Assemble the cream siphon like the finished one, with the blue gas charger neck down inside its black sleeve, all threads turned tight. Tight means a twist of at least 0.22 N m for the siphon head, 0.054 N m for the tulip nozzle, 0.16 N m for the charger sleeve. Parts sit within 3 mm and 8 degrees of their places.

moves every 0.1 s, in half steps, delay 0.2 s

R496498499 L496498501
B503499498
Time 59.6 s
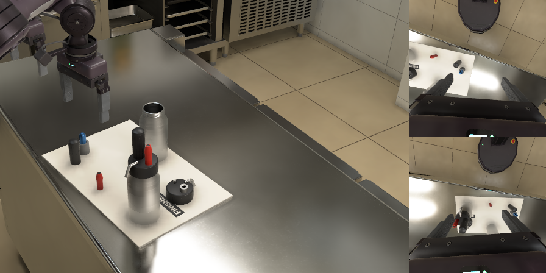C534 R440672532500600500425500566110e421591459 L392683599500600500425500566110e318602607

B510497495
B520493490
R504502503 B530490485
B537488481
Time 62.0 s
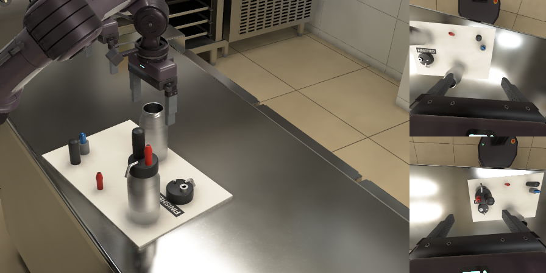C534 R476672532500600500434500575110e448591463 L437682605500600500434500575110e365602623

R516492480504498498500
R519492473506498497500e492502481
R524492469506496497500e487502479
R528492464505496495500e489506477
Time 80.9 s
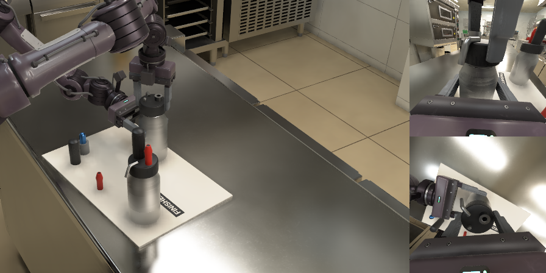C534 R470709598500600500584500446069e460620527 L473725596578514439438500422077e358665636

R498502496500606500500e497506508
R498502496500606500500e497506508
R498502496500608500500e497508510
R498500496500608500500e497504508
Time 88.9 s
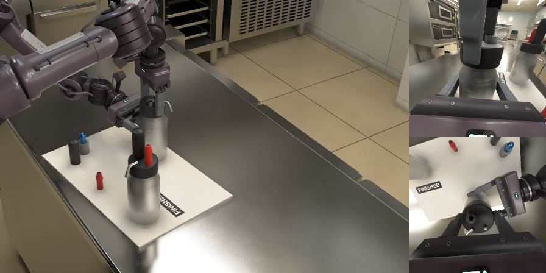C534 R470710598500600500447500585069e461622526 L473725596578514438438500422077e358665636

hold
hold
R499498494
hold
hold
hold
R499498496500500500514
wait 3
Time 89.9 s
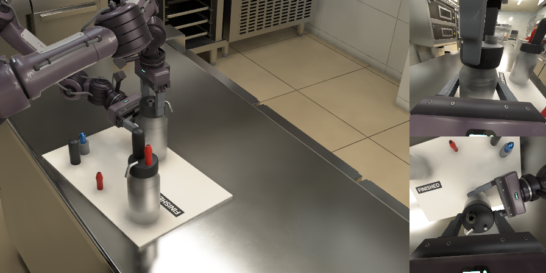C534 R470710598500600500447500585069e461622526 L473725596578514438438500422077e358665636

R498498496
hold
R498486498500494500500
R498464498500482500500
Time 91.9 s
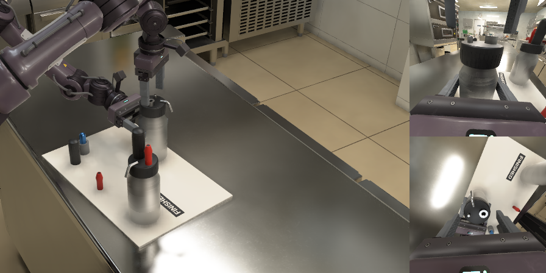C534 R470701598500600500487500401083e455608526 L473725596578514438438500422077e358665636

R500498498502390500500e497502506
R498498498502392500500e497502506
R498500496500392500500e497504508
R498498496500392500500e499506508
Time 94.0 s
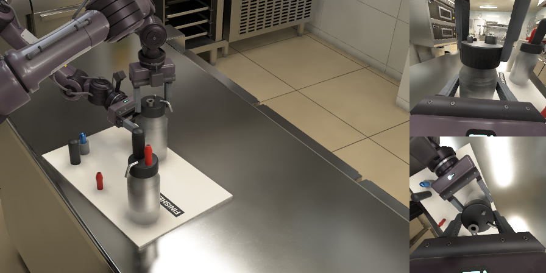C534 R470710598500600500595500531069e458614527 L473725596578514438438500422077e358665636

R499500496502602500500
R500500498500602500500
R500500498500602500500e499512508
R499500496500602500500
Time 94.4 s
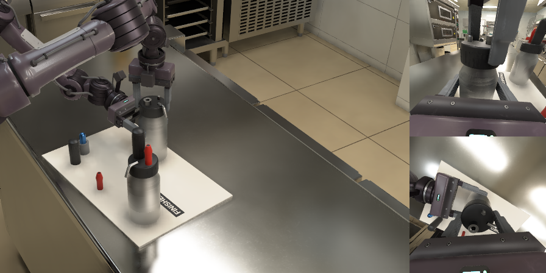C534 R470710598500600500592500460069e461620526 L473725596578514438438500422077e358665636

R499500496500602500500e497504508
R501500496500602500500e495500509
R501500496500602498500e495502509
R501500496498604498500e495502507
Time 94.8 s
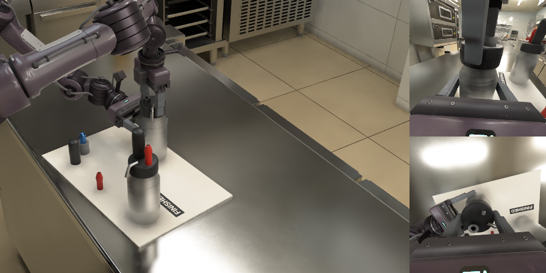C534 R470710598500600500537500407069e461620526 L473725596578514438438500422077e359665636

R501500496498604500500e495504509
R501500494498602500500e495502509
R501500494498602500500
R501500494498602500500e497506508
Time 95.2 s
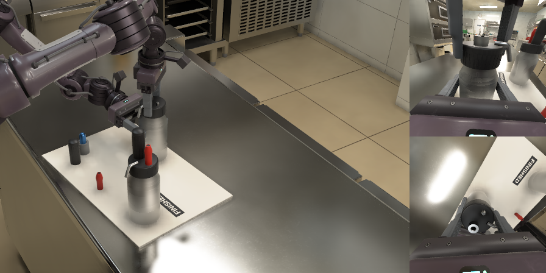C534 R470710598500600500461500408069e461620526 L473725596578514438438500422077e359665636

R501500494498602500500e493500511
R499500494498602500500e495502509
R499500492498604500500e495500509
R499500492498604500500e495504511
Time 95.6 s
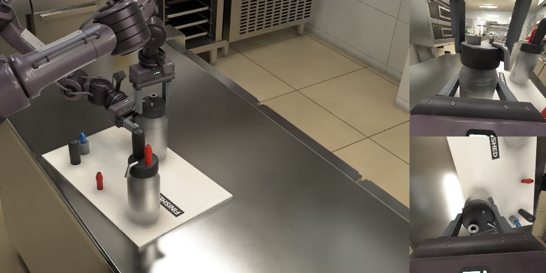C534 R470710599500600501408500461069e461621526 L473725596578514438438500422077e359665636

R499500492498602500500e495504509
R499500494498602500500e495504509
R499500494498602500500e495502509
R497500494500602500500
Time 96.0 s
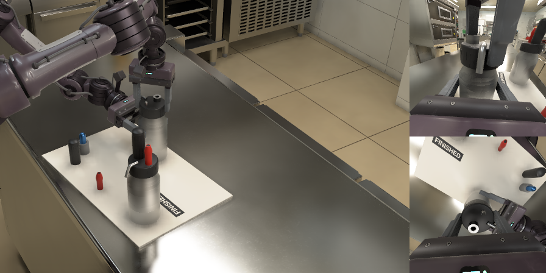C534 R470710598500600501407500537069e461620526 L473725596577514438438500422077e358665636

R497500494500602500500
R497500494500580502500
R497500494500538502500
hold
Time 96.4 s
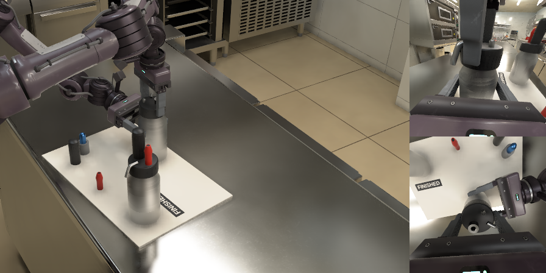C534 R470710598500600501454500589069e462624525 L473725596577514438438500422077e358665636

R497500494498500500500
hold
hold
R497500494500498500514
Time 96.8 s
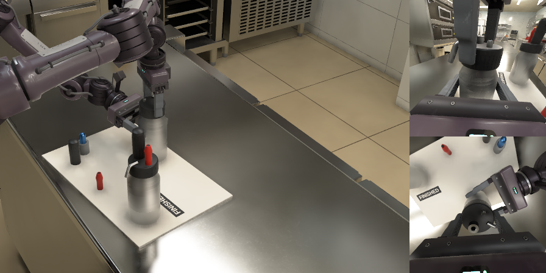C534 R471710598500600501458500591069e462624525 L473725596577514438438500422077e359665636

hold
hold
hold
hold
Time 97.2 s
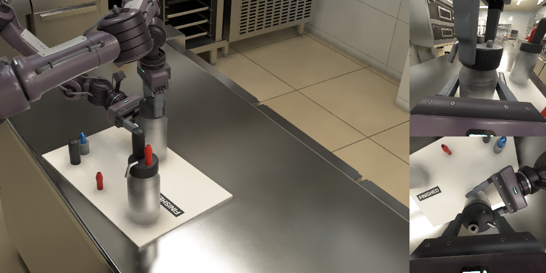C534 R470711598500600501458499591083e463624525 L473725596578514438438500422077e358665636

hold
R498486498500484500500e489484511
R498464498500454500500e479454511
R498452498500424500500e475446509
R498458496500404500500e477456509
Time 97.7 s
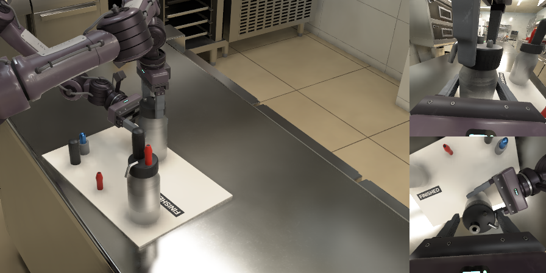C534 R470709598500600500449500586083e461619525 L473725596578514438438500422077e358665636

R498474496500394500500
R498488498500390500500
R498498498500390500500
R500500498500390500500
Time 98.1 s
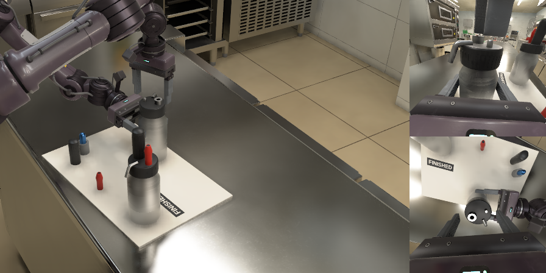C534 R470701598500600500402500520083e457611526 L473725596578514439438500422077e358665636

R499498496500390500500e491494509
R498498496500390500500e495502507
R498500496500390500500e499506506
R500500498500390500500e499506506
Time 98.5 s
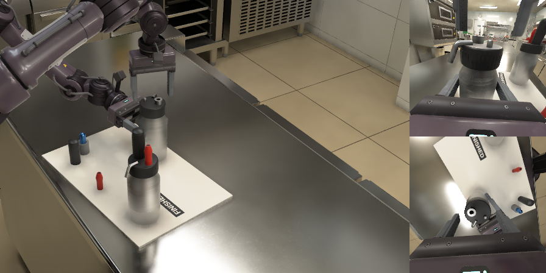C534 R470701598500600500420499440083e455608526 L473725596578514438438500422077e358665636

R500498498502390500500e499504506
R498498496500390500500e497504506
R498498496500390500500e499506506
R498500498500390500500e501510506
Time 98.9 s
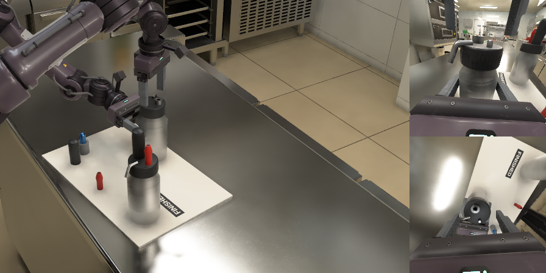C534 R470701598500600500480500402083e455608526 L473725596578514438438500422077e358665636

R500500498500390500500
R500498498500390500500e493498507
R498510496502390500500e503510506
R498534496500390500500e511530509
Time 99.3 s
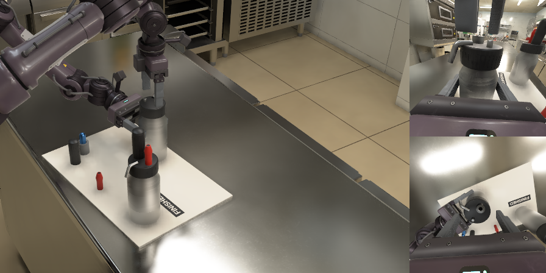C534 R470701598500600499560500420083e455608526 L473725596578514438438500422077e358665636

R499544496500398500500e508532515
R500538498500412500500e505526511
R498524498502440500482e503518510
R498508498502474500500e501510506
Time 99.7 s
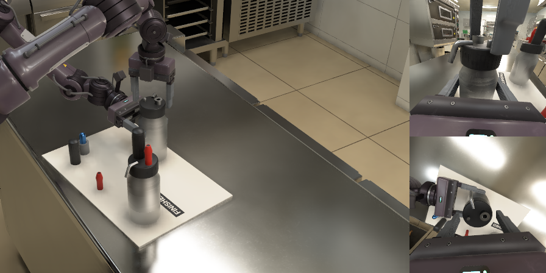C534 R470709598500600499600500493083e457613527 L473725596578514438438500422077e358665636

R499500496500494500500
hold
hold
hold
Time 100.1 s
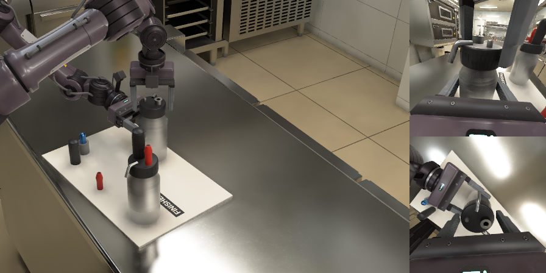C534 R470711598500600500600500505079e457613527 L473725596578514438438500422077e358665636

hold
hold
R498498498500524500500
R498498498500568500500
R500498498500596500500
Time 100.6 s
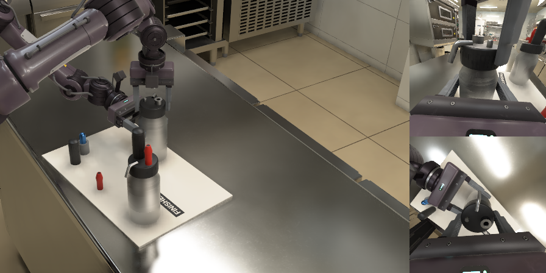C534 R470711598500600500600500498069e457614527 L473725596578514438438500422077e358665636

R500498498500606500500
R500498498500608498500
R502498498500608498500e503518506
R501498496500606500500e499508506
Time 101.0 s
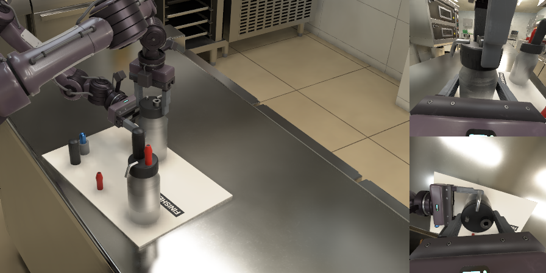C534 R470711598500600500577500437069e460620526 L473725596578514438438500422077e358665636

R501498496500606498500e495500509
R501498496500606498500
R501498496498608498500e495504509
R501498496498608500500e493500511
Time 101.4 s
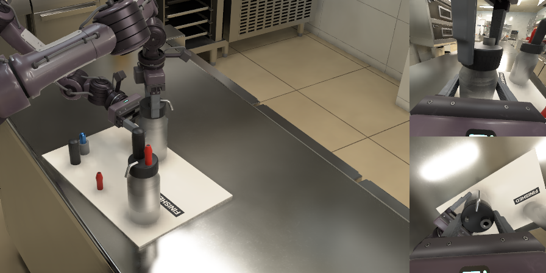C534 R470711598500600500508500400069e461621526 L473725596578514438438500422077e359665636

R501500494498606500500e495502509
R501500494498606500500e495502509
R501500494498608500500e497506506
R501500494498608500500e495504509
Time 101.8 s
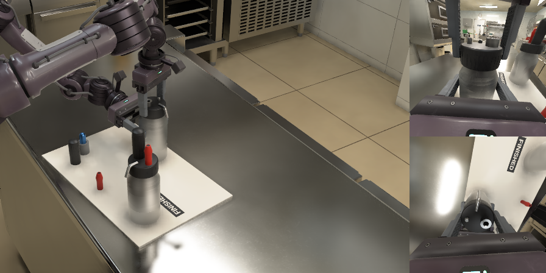C534 R470711598500600501426500433069e461620526 L473725596578514438438500422077e359665636

R499500492498606500500e495502509
R499500492498606500500e497504508
R499500492498608500500e497506508
R499500492498608500500e497508508
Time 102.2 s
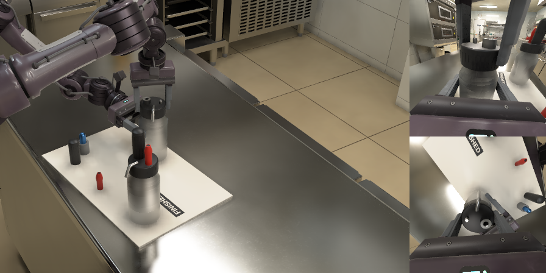C534 R470711598500600501400500497069e461621526 L473725596577514438438500422077e359665636

R497500492498606500500e497508508
R497500494498606500500e497508508
R497500494500608502500
R497500494500586500500
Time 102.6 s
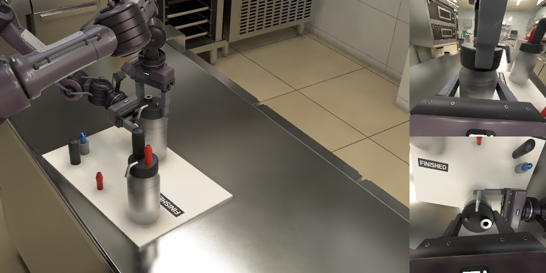C534 R470711598500600500429500570069e461621526 L473725596577514438437501422077e359665636

R497500494498544500505
hold
R498500496500504500500
hold
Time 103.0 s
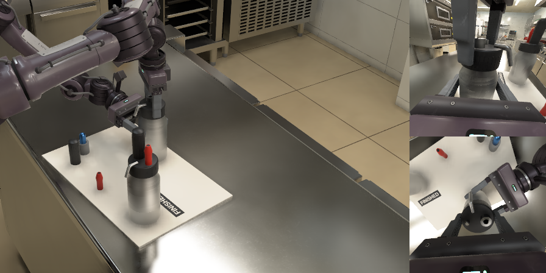C534 R470711598500600500468500595069e462624526 L473725596577514437437500423077e359665636

hold
hold
hold
R499500496500502500514
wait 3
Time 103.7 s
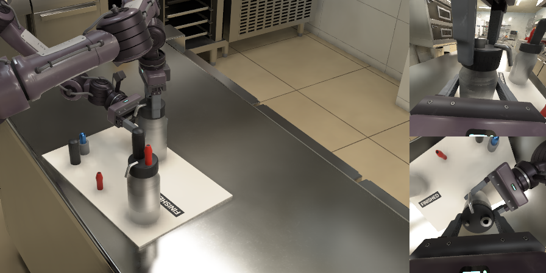C534 R470711598500600500469500595069e462624526 L473725596577514438437500422077e359665636

hold
hold
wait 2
R498478498e491486509
R498456496500496500500e487466506
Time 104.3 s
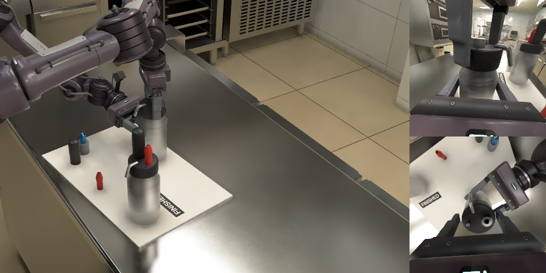C534 R470711598500600500470500595083e462624526 L472725596577514438438500422076e358665636

R495438495500478500500e482450500
R490436487500456500500e483450494
R478454471500430500500e495458476
R466482454500412500460e505470463
